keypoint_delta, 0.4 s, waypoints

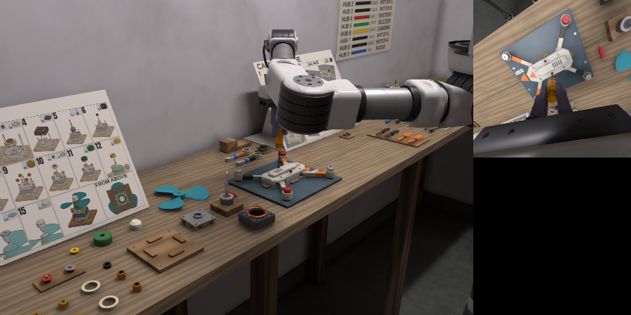R 112 363 1132, 0 100 -1, -86 0 -51, 17. Base. Camera 504, 0 36 93, 100 0 0

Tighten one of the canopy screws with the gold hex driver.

R499494499486500506518501498 B500500500
